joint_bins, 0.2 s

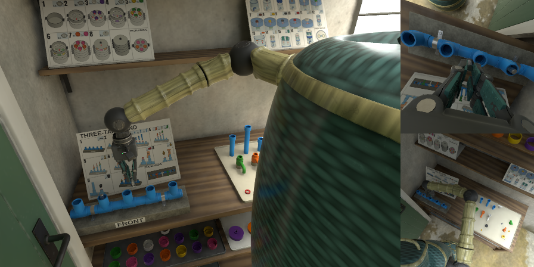R joints 97 -6 70 84 -80 -70 97, 641 314 180, -1 -1 -100, 18 98 -1, 12. Torso joints 773. Base. Camera -90 328 722, 81 -34 -48, -41 -91 -4

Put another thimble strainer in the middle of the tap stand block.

125 120 129 118 128 127 127 0 128 128 128 128
